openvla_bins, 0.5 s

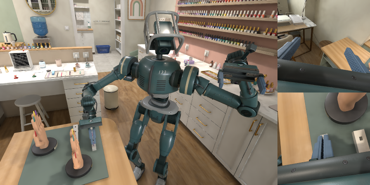R -235 254 803, 18 97 -14, -94 13 -32, 2. L 343 -19 519, -37 61 -71, -93 -18 33, 110. Base. Camera 652, 3 -89 -46

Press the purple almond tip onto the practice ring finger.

128 109 118 128 128 128 0 128 128 128 128 128 128 255 128 128 128
